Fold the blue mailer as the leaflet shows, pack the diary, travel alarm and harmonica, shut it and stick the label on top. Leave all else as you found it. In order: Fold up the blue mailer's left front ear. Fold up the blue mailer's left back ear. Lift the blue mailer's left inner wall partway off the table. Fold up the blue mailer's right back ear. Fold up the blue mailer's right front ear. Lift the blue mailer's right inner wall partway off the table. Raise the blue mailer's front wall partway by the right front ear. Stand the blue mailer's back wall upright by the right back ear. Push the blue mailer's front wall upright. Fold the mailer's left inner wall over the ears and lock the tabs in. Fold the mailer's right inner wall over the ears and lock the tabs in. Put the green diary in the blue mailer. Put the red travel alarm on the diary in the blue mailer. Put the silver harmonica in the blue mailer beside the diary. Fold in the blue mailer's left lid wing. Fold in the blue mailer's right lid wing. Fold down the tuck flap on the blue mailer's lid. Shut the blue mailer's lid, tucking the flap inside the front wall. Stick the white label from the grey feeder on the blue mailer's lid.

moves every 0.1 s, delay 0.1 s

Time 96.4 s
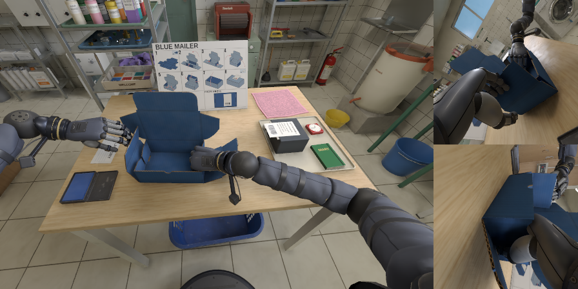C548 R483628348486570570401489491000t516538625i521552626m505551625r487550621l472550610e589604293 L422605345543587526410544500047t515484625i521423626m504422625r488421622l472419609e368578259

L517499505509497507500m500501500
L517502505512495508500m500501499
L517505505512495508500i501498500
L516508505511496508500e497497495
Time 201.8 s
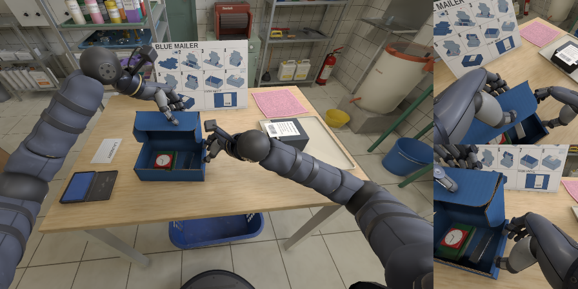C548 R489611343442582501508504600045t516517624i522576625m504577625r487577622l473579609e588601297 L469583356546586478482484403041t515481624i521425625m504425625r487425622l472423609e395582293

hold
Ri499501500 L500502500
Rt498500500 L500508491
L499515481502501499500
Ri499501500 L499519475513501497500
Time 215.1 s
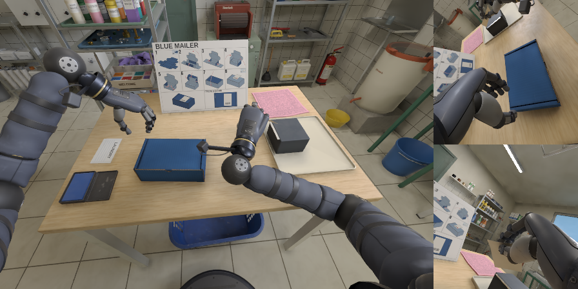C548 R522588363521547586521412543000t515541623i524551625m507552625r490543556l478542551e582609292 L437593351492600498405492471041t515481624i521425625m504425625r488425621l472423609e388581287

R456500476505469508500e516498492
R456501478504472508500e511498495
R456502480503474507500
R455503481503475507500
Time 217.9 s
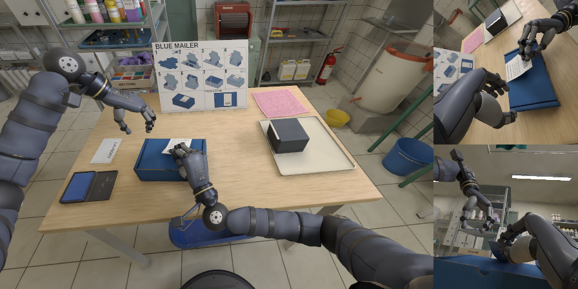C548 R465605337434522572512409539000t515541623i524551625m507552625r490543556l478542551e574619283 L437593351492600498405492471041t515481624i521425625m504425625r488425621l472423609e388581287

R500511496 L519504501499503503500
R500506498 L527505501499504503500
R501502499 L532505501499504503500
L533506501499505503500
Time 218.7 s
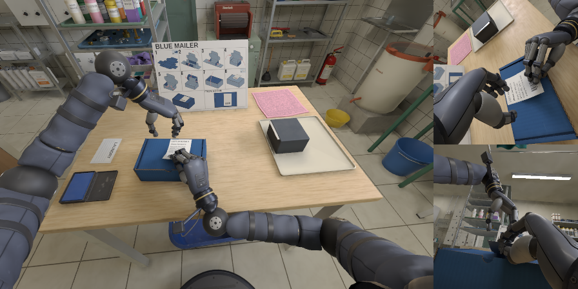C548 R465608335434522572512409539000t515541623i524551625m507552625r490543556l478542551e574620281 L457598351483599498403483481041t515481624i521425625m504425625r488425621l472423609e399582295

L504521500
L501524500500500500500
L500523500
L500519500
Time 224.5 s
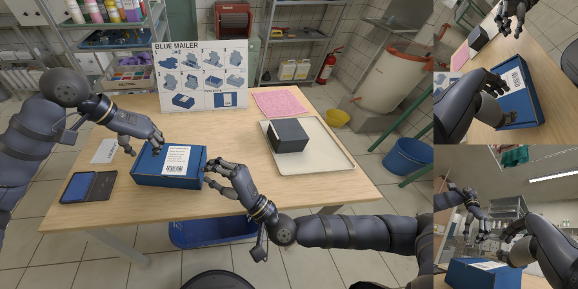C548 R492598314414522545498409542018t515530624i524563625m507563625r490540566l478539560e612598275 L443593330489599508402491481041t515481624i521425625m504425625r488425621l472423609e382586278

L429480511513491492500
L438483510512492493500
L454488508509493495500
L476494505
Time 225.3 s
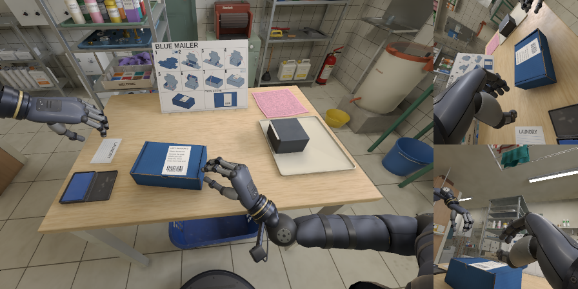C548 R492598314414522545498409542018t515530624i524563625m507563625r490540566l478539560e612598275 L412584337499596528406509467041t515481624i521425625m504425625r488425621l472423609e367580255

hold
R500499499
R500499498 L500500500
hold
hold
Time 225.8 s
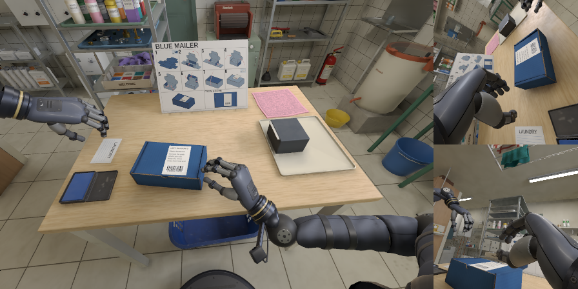C548 R492598313414522545498409542018t515530624i524563625m507563625r490540566l478539560e612598275 L412584337499596528406509467041t515481624i521425625m504425625r488425621l472423609e367580255

hold
hold
hold
hold
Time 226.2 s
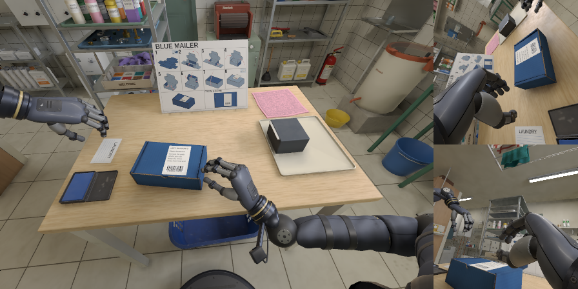C548 R492598313414522545498409542018t515530624i524563625m507563625r490540566l478539560e612598275 L412584337499596528406509467041t515481624i521425625m504425625r488425621l472423609e367580255

hold
hold
hold
hold
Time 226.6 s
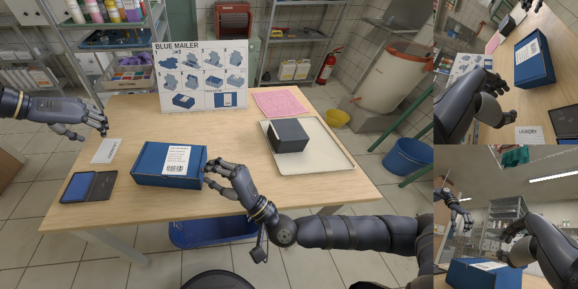C548 R492598313414522545498409542018t515530624i524563625m507563625r490540566l478539560e612598275 L412584337499596528406509467041t515481624i521425625m504425625r488425621l472423609e367580255

done
